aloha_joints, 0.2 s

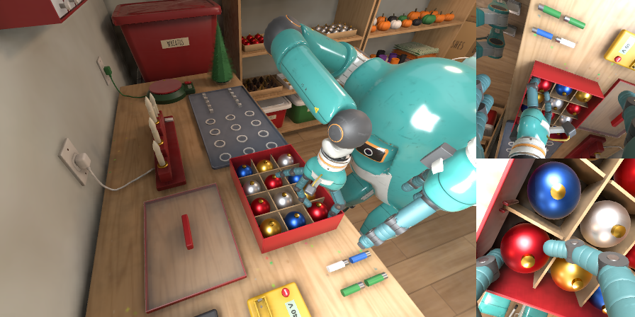R joints 143 26 -94 98 110 -76 153, 394 94 57, 10 -7 -99, 56 -82 11, 94, tips 0 -61 145, 12 -3 138, -12 103 128. L joints 39 132 12 118 -36 78 57, 370 251 221, 9 -24 -97, 95 33 1, 126, tips 0 75 145, 12 -74 147, -12 -74 147. Torso joints 383. Base. Camera 654 364 534, -20 -70 -69, -95 30 -4
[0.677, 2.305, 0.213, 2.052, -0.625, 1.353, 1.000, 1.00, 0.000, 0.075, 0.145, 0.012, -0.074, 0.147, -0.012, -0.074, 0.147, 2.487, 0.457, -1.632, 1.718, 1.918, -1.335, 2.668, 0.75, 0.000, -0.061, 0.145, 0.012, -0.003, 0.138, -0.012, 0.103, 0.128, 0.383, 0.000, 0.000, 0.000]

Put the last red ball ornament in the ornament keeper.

[0.677, 2.305, 0.213, 2.051, -0.625, 1.353, 1.000, 1.00, 0.000, 0.075, 0.145, 0.012, -0.074, 0.147, -0.012, -0.074, 0.147, 2.479, 0.454, -1.638, 1.721, 1.908, -1.327, 2.674, 0.63, 0.000, -0.053, 0.147, 0.012, -0.011, 0.133, -0.012, 0.104, 0.128, 0.383, 0.000, 0.000, 0.000]
